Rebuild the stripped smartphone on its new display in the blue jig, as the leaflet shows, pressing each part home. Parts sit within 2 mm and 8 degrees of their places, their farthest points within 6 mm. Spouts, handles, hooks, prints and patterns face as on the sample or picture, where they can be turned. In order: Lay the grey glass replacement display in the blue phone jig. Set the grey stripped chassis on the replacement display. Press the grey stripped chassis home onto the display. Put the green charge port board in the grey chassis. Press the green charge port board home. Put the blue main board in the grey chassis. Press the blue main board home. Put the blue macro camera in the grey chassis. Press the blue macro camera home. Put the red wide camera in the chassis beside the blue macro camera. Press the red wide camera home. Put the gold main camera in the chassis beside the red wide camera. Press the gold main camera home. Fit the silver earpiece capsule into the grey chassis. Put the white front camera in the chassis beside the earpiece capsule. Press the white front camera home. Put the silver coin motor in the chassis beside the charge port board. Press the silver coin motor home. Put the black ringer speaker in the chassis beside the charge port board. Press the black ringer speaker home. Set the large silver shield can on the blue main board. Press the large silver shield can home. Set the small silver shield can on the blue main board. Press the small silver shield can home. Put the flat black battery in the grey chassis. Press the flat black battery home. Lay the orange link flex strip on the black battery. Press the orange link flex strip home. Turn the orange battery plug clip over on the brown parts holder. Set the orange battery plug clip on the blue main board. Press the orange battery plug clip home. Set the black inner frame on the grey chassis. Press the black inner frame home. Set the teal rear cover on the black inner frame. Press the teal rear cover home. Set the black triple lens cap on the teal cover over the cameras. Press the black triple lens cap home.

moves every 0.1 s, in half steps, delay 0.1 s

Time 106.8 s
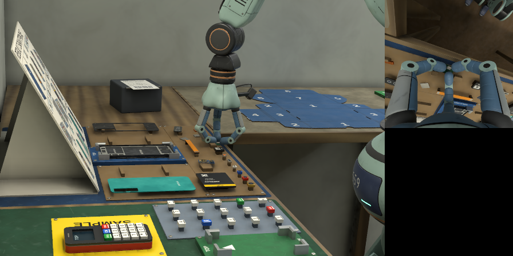C516 R521610614500600500505500400013t500485632i512507632m488507632e562473598

hold
Rt500505500i496498500m504498500
hold
Rt500505500i496497500m504498500
Ri500499500m504498500
Rt500499500i501500500m504498500
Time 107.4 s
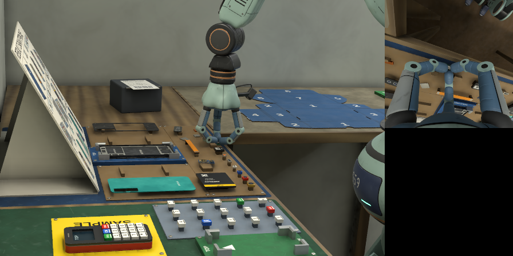C516 R521610614500600500505500400005t500490633i510506633m491505632e562472598

R500502500t500501499i499499499m501499499
Rt500502498i496498498m502498498
Rm501499498
hold
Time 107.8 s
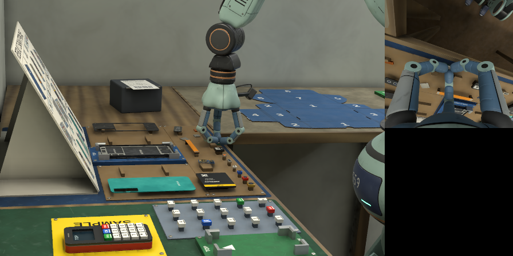C516 R521610614500600500505500400005t500490632i510506633m492505632e562473598

Rm502499498
Ri497498498
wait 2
R500492500
R500484500
R499474498
